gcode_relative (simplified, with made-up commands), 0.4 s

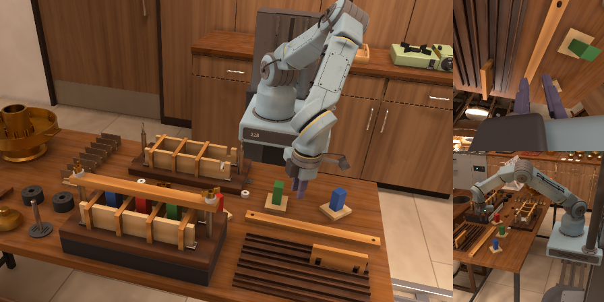R 626 138 140, -1 -1 -100, -86 -50 1, 21. Base. Camera 1417 124 704, -84 -19 -51, -24 97 5

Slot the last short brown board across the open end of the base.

G91 G1 X58.1 Y83.9 Z-22.1 A0.3 B-0.2 C-17.2 S20.8
